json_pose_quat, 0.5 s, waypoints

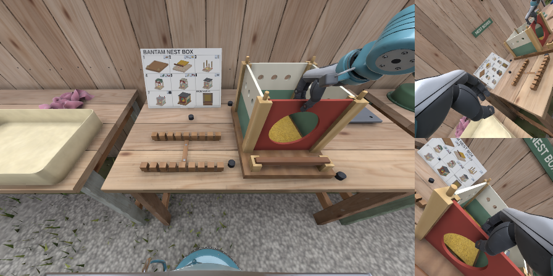R 505 -281 250, 6 -8 -100, 100 5 6, 6, tips 15 36 124, 23 58 125, 5 57 125. L 292 488 345, 29 -14 -95, -86 40 -32, 22, tips 15 -28 124, 24 -65 125, 7 -65 125. Base. Head 0 48. Camera 153 0 496, 67 0 -74, 0 -100 0
{"right": {"position": [0.505, -0.281, 0.250], "rotation": [0.048, 0.689, 0.723, -0.007], "gripper": 0.006, "thumb": [0.015, 0.036, 0.124], "index": [0.023, 0.058, 0.125], "middle": [0.005, 0.057, 0.125]}, "left": {"position": [0.292, 0.488, 0.345], "rotation": [0.086, -0.529, 0.833, -0.140], "gripper": 0.022, "thumb": [0.015, -0.028, 0.124], "index": [0.024, -0.065, 0.125], "middle": [0.007, -0.065, 0.125]}, "base": [0.000, 0.000, 0.000], "head": [0.001, 0.838]}

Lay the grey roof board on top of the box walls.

{"right": {"position": [0.504, -0.279, 0.266], "gripper": 0.021, "thumb": [0.014, 0.029, 0.123], "index": [0.023, 0.066, 0.125], "middle": [0.006, 0.065, 0.125]}, "left": {"position": [0.357, 0.445, 0.252], "rotation": [0.160, -0.590, 0.751, -0.250]}}
